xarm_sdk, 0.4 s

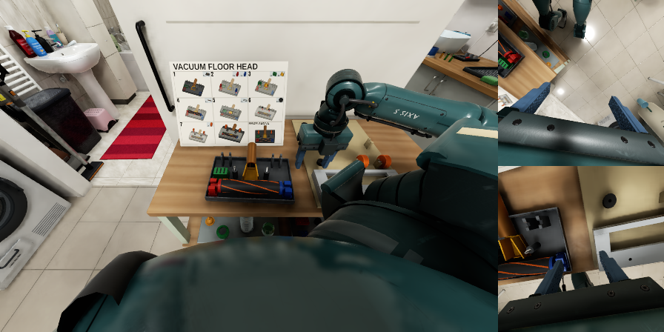R 256 -372 949, 1 0 -100, -54 -84 -1, 67. L 364 203 1162, 0 0 -100, 0 100 0, 110. Base. Head -34 49. Camera 94 -44 1300, 55 -37 -75, -57 -82 0
right.set_servo_cartesian([256.1, -372.2, 948.9, -179.6, -0.4, -32.9])
right.set_gripper_position(517)
left.set_servo_cartesian([363.7, 203.2, 1162.3, -179.9, -0.1, -180.0])
left.set_gripper_position(850)
base.move(0.0, 0.0, 0.0)
head.move(-34.4, 48.5)

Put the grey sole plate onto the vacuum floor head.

right.set_servo_cartesian([223.7, -409.8, 948.1, -179.7, -0.4, -58.7])
right.set_gripper_position(540)
left.set_servo_cartesian([363.6, 203.1, 1162.2, -180.0, 0.0, -180.0])
base.move(-0.1, -0.1, 0.0)
